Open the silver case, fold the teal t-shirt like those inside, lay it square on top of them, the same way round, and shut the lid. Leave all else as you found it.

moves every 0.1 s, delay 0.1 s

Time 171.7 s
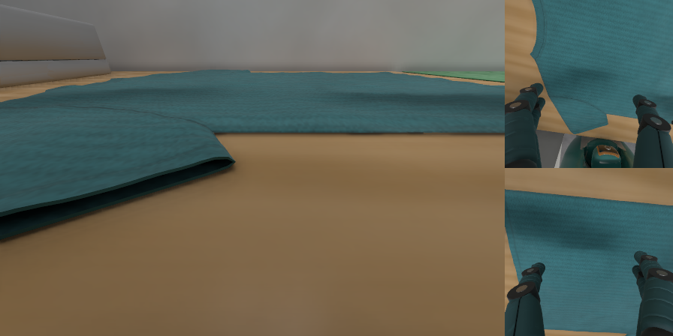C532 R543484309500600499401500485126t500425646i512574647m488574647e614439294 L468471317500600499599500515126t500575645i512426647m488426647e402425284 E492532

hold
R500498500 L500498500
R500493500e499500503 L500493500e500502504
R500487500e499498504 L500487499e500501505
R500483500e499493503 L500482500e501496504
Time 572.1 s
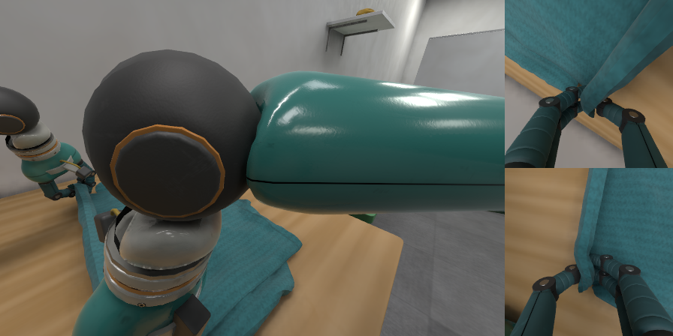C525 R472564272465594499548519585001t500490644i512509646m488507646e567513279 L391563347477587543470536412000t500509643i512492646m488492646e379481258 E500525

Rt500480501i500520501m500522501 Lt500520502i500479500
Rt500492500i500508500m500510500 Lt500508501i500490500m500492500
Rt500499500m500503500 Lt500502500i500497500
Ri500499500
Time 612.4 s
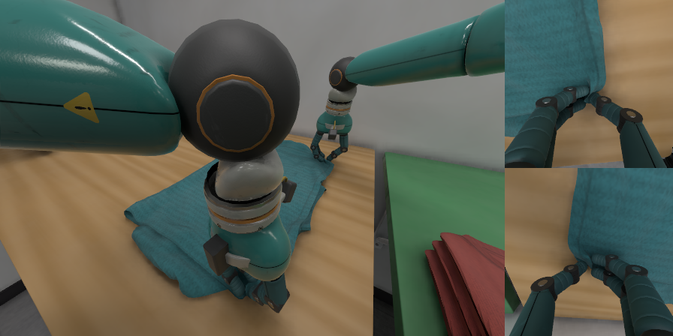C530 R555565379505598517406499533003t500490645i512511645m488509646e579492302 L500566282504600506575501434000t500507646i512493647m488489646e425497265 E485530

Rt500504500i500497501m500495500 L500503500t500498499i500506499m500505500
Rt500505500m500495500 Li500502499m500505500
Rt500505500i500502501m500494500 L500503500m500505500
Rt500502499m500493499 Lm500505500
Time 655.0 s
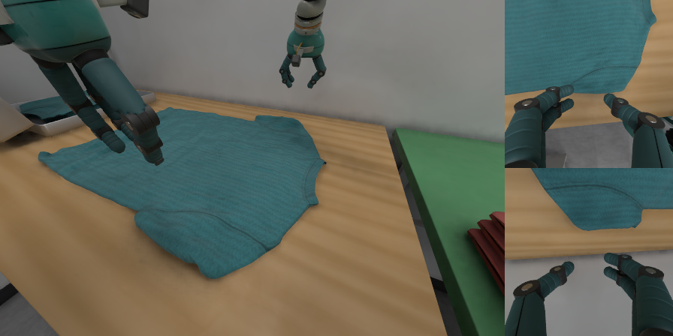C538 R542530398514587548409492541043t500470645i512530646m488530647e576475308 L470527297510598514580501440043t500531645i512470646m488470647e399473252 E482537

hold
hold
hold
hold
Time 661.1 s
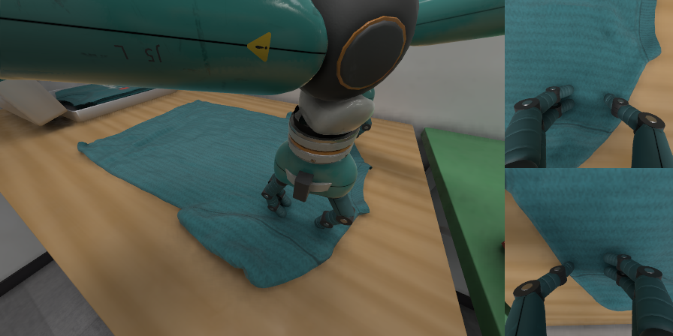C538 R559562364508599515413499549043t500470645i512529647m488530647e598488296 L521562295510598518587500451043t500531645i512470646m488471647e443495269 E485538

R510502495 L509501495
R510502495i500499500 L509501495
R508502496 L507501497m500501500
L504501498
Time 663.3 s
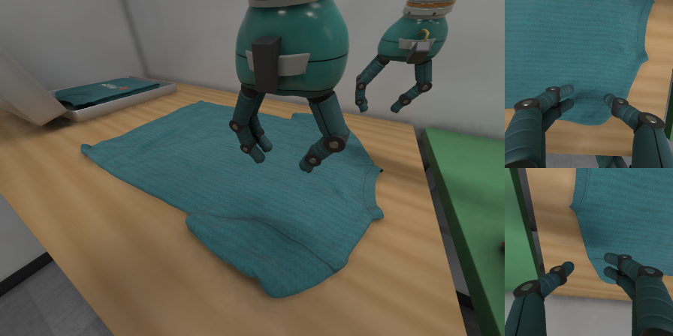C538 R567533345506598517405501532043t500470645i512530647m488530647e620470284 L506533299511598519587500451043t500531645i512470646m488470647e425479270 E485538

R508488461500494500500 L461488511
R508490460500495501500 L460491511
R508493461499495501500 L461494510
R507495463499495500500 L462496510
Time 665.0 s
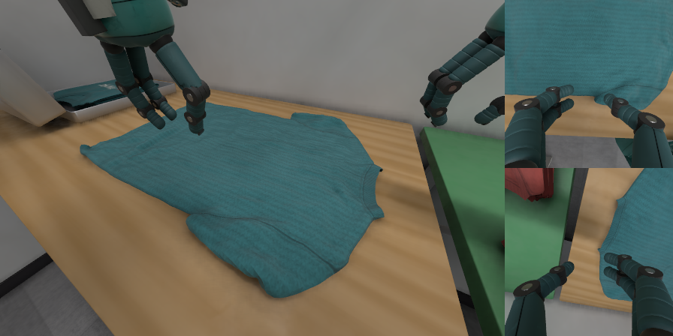C538 R574527314503598517401501517043t500470645i512530647m488530647e633455264 L475527307511598518587500451043t500531645i512470646m488470647e403475260 E485538

B504518486
B505521483
B506524480
B507527477
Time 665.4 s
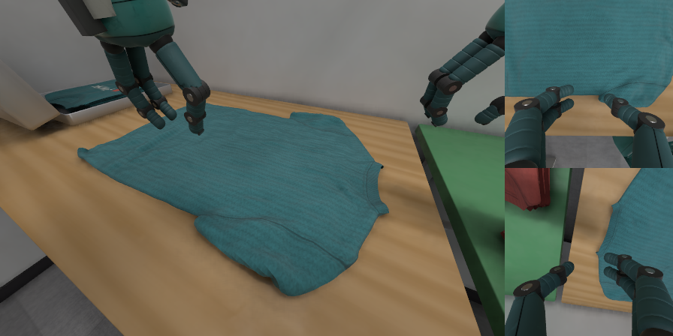C538 R574527314503598517401501517043t500470645i512530647m488530647e633455264 L475527307511598518587500451043t500531645i512470646m488470647e404475260 E485538

B508530475
B508532473
B509533471
B509535470
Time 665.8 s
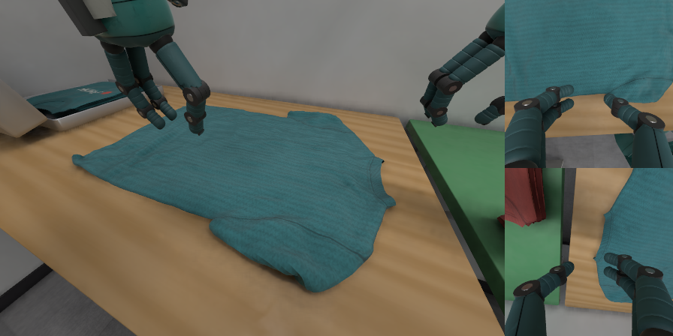C538 R574527314504598517401501517043t500470645i512530647m488530647e633455264 L475527307511598518587500451043t500531645i512470646m488470647e404475260 E485538

L500500500 B510537469
B510538469
B510538468
B510539467
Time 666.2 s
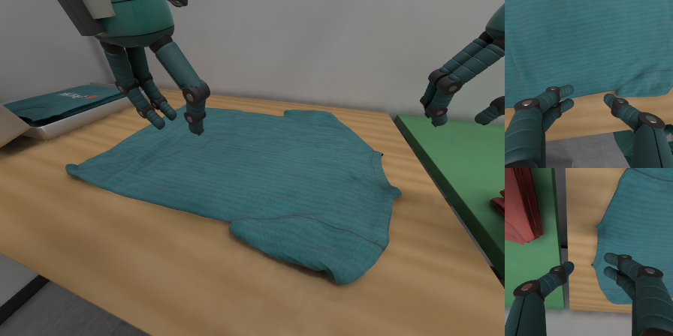C538 R574527314503598517401501517043t500470645i512530647m488530647e632455262 L475527307511598518587500451043t500531645i512470646m488470647e402475261 E485538

B510539466
B510539467
B510538468
B510537469
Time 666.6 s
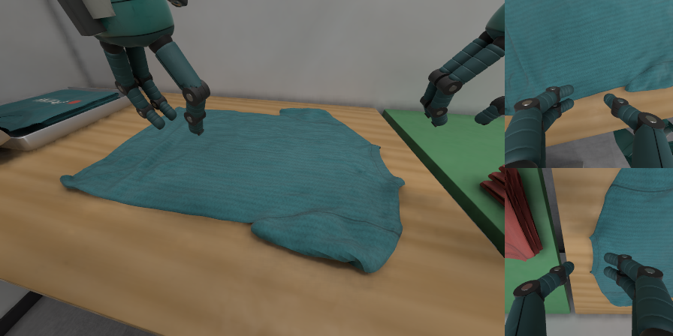C538 R574527314503598517401501517043t500470645i512530647m488530647e633455264 L475527307511598518587500451043t500531645i512470646m488470647e404475260 E485538

B509535471
B508533472
B508531473
B508529475
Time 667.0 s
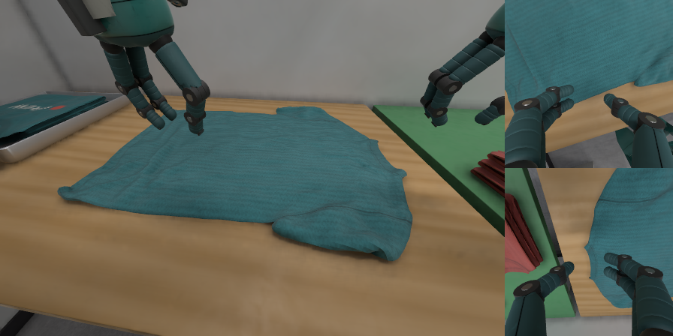C538 R574527314504598517401501517043t500470645i512530647m488530647e632455263 L475527307511598518587500451043t500531645i512470646m488470647e403475261 E485538

B507527478
B506524480
B505521482
B504517485
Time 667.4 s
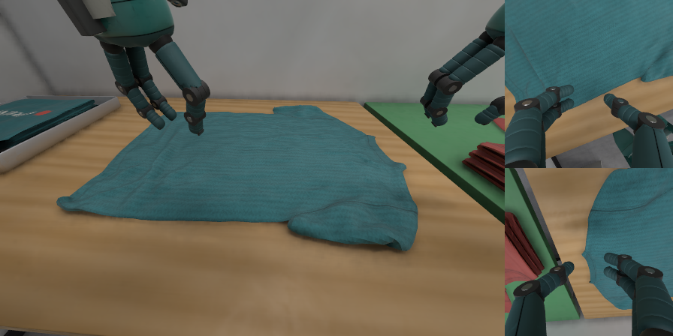C538 R574527314504598517401501517043t500470645i512530647m488530647e633455263 L475527307511598518587500451043t500531645i512470646m488470647e403475260 E485538

B503514489
B502510492
B502507494
hold
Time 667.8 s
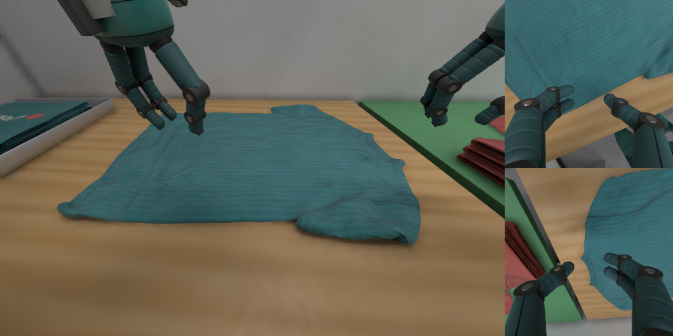C538 R574527314504598517401501517043t500470645i512530647m488530647e633455264 L475527307511598518587500451043t500531645i512470646m488470647e404475260 E485538

hold
hold
hold
hold
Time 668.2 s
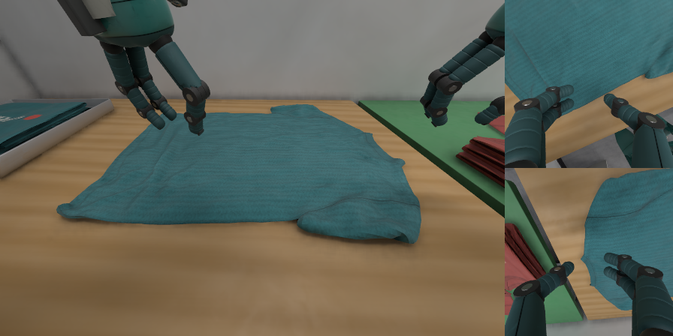C538 R574527314504598517401501517043t500470645i512530647m488530647e633455264 L475527307511598518587500451043t500531645i512470646m488470647e403475259 E485538

R496502497499499500500 L493503499500498500500t500498500i500502500m500502500
R493505494498499500500 L486505498499496500500t500496499i500503499m500504499
R490508492497498500500 L480507497499494500500t500499500i500502500m500502500
R489509491497498501500 L478508496499493500500t500494499i500505499m500505499
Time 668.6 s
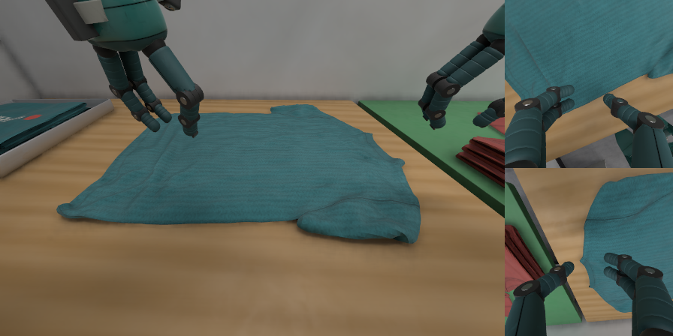C538 R572529312503599515401501515043t500470645i512530647m488530647e633457266 L470529306510598518590499455039t500528645i512472646m488473646e400476257 E485538

R488509490497498501500 L475510495499492501500t500501501i500500501m500499501
R487510489497497500500 L474510495499492501500
R486511488496497500500 L472511495499491500500
R485511488496497501500 L470512496499491500500i500499500m500499500
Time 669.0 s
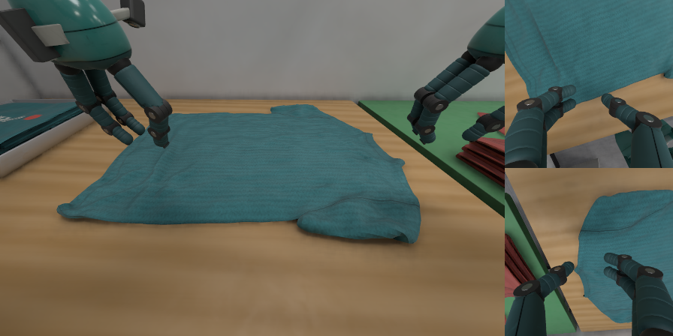C538 R567533308502599511401501511043t500470645i512530647m488530647e631461270 L460532304507598518594500465039t500528645i512473647m488472647e393477251 E485538

R485511488496497501500 L468512495498491501500
R485512488496497500500 L469512495498491501500
R485512487496497500500 L469512495499490500500
R484511488496497501500 L470511495499491500500
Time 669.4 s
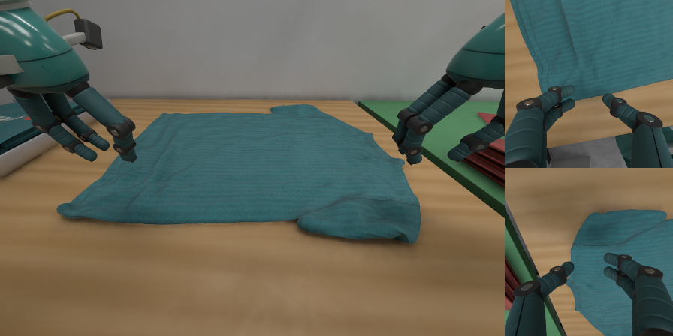C538 R560538301501600504400501507043t500470645i512530647m488530647e628467274 L445538302504599516598499481040t500529646i512472647m488472647e386479243 E485538

R485511488496497501500 L471510495499491501500
R486511488496497501500 L472511495499491501500
R488510489496497501500 L474510496499492500500
R488508491497498500500 L477509496499493500500
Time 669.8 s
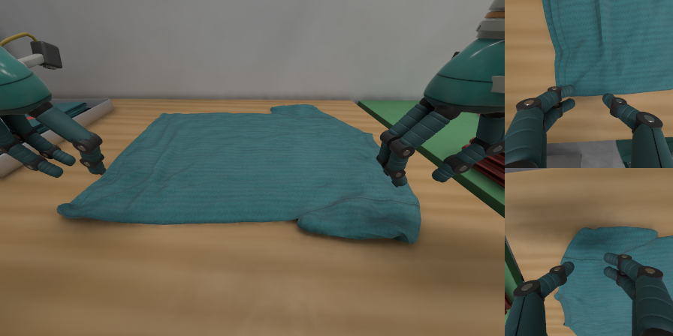C538 R555542297500600499400500503043t500470645i512530647m488530647e625472278 L435542300502599515600500492040t500529646i512472647m488472647e381479236 E485538

R490507492497498500500 L480507497499494501500
R492506494 L483506497499495501500
R496504496499499501500 L491503499
L497501500
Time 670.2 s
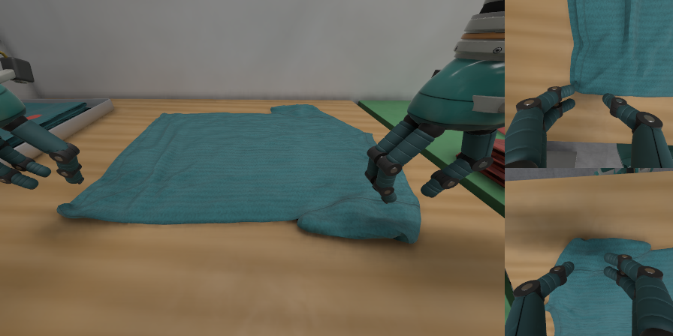C538 R551545293500600495400500500043t500470645i512530647m488530647e623476280 L427545298500599514600500500040t500529646i512472647m488472647e379479232 E485538

R500500500
hold
E501499
E502493
E504487
